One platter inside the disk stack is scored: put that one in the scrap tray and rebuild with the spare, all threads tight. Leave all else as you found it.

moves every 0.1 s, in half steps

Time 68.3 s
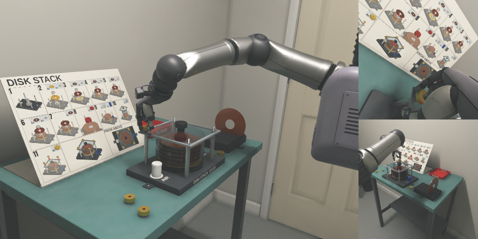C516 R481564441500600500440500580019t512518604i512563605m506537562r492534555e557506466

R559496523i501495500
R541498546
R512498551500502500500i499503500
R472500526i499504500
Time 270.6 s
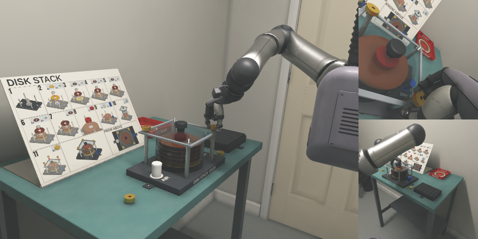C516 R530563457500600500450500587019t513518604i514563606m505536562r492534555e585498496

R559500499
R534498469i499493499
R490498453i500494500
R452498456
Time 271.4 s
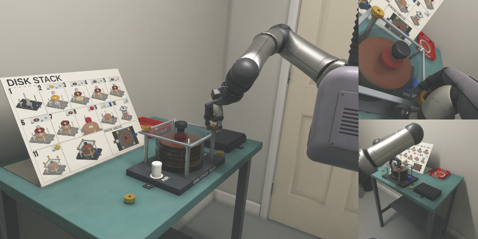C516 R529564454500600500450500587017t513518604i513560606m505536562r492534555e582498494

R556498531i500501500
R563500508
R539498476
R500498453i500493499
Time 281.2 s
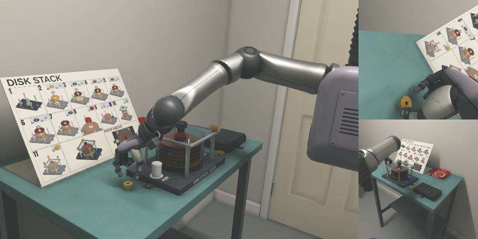C516 R473587419500600500404500529019t513518605i513561605m506537562r492533555e550516459

hold
hold
R500500500
hold
hold
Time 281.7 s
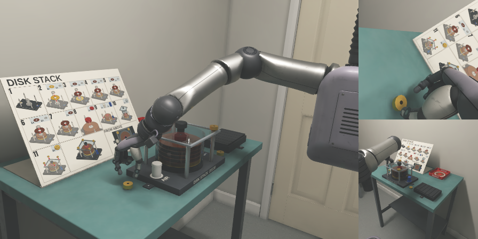C516 R472587421500600500405500530019t513518605i513561605m506537562r492533555e550516460

R502506496
R504514495
R504526495
R502532496
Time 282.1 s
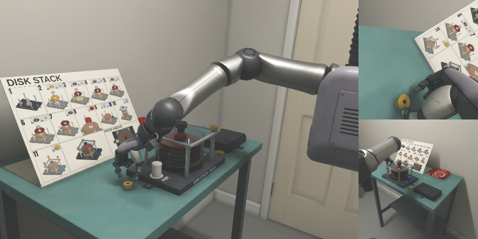C516 R472589421500600500405500530019t513518605i513561605m506537562r492533555e549517459

R502532496
R502524499
R502514499
R502506499
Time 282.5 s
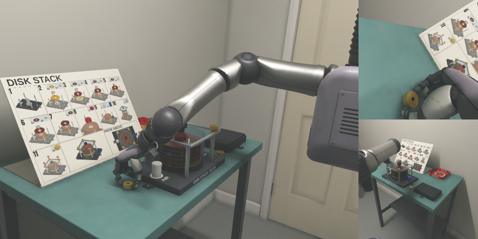C516 R473594421500600500405500530019t513518605i513561605m506537562r492533555e549520458

hold
hold
hold
Rt500505500i500495500
hold
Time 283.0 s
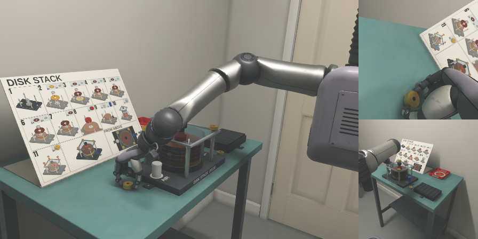C516 R473594420500600500405500530016t513520605i513559605m506537562r492533555e549520458

Rt500505500i500495500
Rt500505500i500495500
Rt499500500i500495500
Rt500503499i500496499
Rt501509497i501492497m500500498r500501498
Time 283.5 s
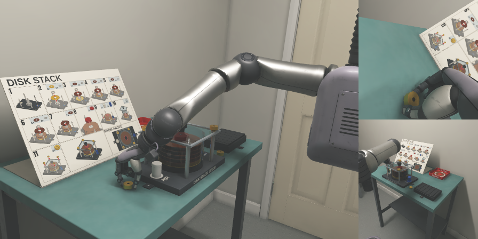C516 R473594420500600500405500530012t512522605i513555605m506537562r492533555e549520458

Rt502516495i502488496m500500497r500500497
R502490499i502488496
R502474499t501514496i502487496m500500497r500500498
R511448502500498500500m500500497r500500498
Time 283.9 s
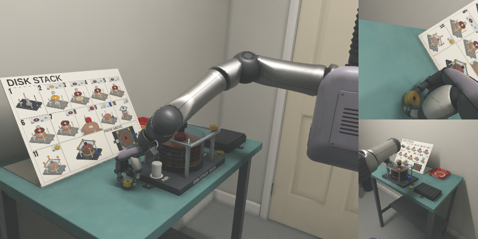C516 R473592420500600500405500530009t513524604i513555605m506537558r492534552e549519458

R528424507500494500500r500500498
R554404512500488500500
R579394519500480500500m500500498r500500498e555420577
R598390521500476500500
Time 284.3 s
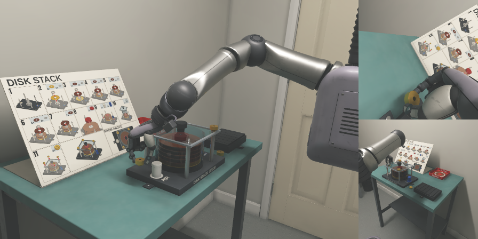C516 R482576423500600500402500522010t513524604i513555605m506537556r492534550e555507467

R608390524500474500500
R610390523500474500500m500500498r500501498
R610390523500474497500
R600416520500478497500
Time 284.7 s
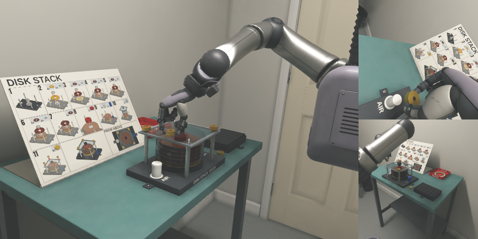C516 R501556428499600500400499507010t513524604i513555605m506537554r492535548e570494481

R583462518500480497500
R558508511499486498500m500501499r499501499
R529534506
R510536500
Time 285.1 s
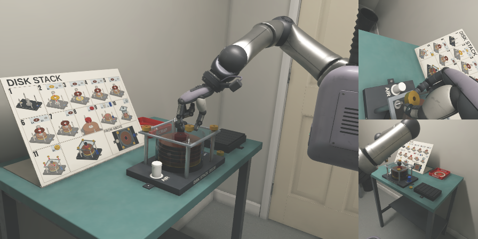C516 R511557430500600499400500499010t513524604i513555605m506538553r491536547e579492488

R502522499
hold
hold
hold
R499502498
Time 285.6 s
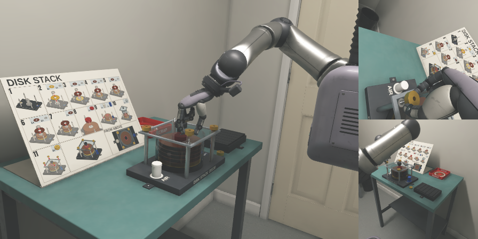C516 R511559430500600499400500499010t513524604i513555605m506538553r491536547e579493489

R499504498
R499506498
R502506499
R502508499
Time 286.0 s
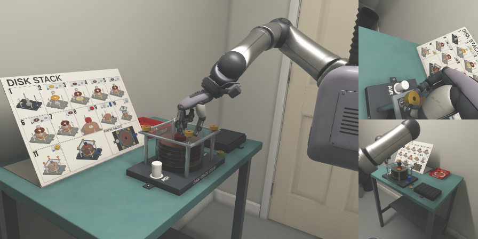C516 R511560430500600499400500499010t513524604i513555605m506538553r491536547e578493489

R500508497
R500508497e494510502
R500510497
R500510500
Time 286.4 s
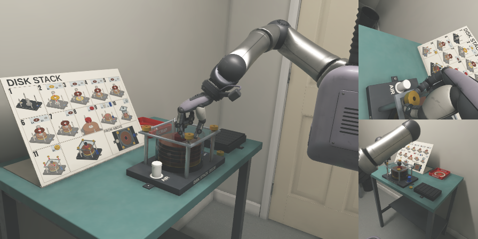C516 R511562430500600500400500499010t513524604i513555605m506538553r491536547e578495489

R500510500
hold
R500502497
hold
